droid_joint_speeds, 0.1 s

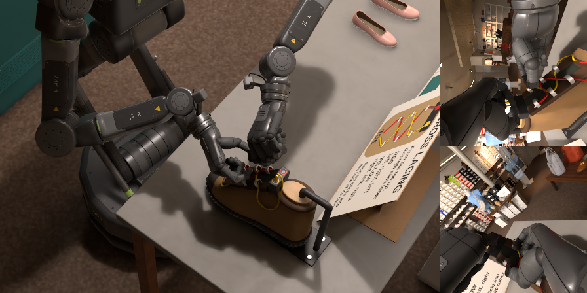R joints 20 30 -46 119 -28 -67 153, 516 -116 182, 80 56 -22, 53 -83 -17, 6, tips 18 32 106, 18 62 108, 6 44 74, -10 40 66, -22 39 59. L joints 95 18 -110 94 27 -26 23, 556 -91 213, 72 -9 -69, -1 99 -14, 0, tips 17 -39 105, 20 -52 107, 6 -44 69, -10 -41 61, -22 -40 55. Torso joints 326. Base. Camera 1059 -810 1591, -38 40 -84, 69 72 3

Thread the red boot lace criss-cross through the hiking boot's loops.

[0.27, -0.38, -0.18, -0.13, -0.02, -0.93, -0.65, 0.94, 0.000, 0.000, 0.000, 0.000, 0.000, 0.000, 0.000, 0.000, 0.000, 0.000, 0.000, 0.000, 0.000, 0.000, 0.000, 0.42, -0.03, -0.52, -0.20, 1.02, 0.87, -0.03, 0.94, 0.002, 0.020, 0.005, -0.006, -0.033, 0.003, 0.000, -0.003, 0.017, 0.000, 0.000, 0.010, 0.000, 0.000, 0.000, 0.001, 0.000, 0.000, 0.00]
